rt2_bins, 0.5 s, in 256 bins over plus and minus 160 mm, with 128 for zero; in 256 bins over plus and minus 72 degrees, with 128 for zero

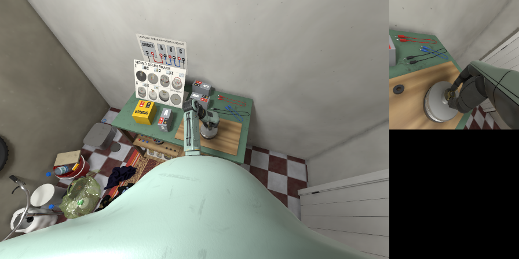R 617 -61 127, 0 0 -100, 21 -98 0, 10, tips 15 35 148, 22 75 150, 8 52 85, -13 49 75. Camera 97 5 928, 51 3 -86, 7 -100 0

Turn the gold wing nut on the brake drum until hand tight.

0 129 128 128 128 128 103 255 128 131 128 128 124 128 128 128 123 128 129 123
